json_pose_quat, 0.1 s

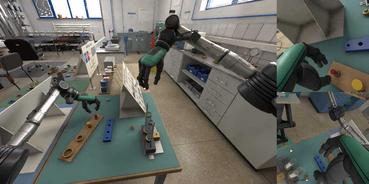R 479 -116 341, -4 2 -100, -50 86 4, 41, tips 15 19 124, 24 75 125, 6 74 125, -10 40 66, -21 39 59. L 646 196 86, 1 -4 -100, -49 87 -4, 26, tips 15 -26 125, 24 -67 125, 6 -67 125, -10 -40 66, -21 -39 59. Base. Head -8 29. Camera 121 -13 540, 83 -12 -54, -14 -99 1
{"right": {"position": [0.479, -0.116, 0.341], "rotation": [0.018, 0.262, -0.965, -0.016], "gripper": 0.041, "thumb": [0.015, 0.019, 0.124], "index": [0.024, 0.075, 0.125], "middle": [0.006, 0.074, 0.125], "ring": [-0.010, 0.040, 0.066], "little": [-0.021, 0.039, 0.059]}, "left": {"position": [0.646, 0.196, 0.086], "rotation": [0.002, -0.255, 0.967, -0.019], "gripper": 0.026, "thumb": [0.015, -0.026, 0.125], "index": [0.024, -0.067, 0.125], "middle": [0.006, -0.067, 0.125], "ring": [-0.010, -0.040, 0.066], "little": [-0.021, -0.039, 0.059]}, "base": [0.000, 0.000, 0.000], "head": [-0.141, 0.508]}

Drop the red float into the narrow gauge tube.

{"right": {"position": [0.479, -0.117, 0.341], "rotation": [0.019, 0.262, -0.965, -0.016], "index": [0.024, 0.076, 0.126], "ring": [-0.010, 0.040, 0.065], "little": [-0.021, 0.038, 0.059]}, "left": {"position": [0.650, 0.195, 0.076], "rotation": [0.006, -0.250, 0.968, -0.020], "middle": [0.006, -0.066, 0.125], "ring": [-0.010, -0.040, 0.067]}}
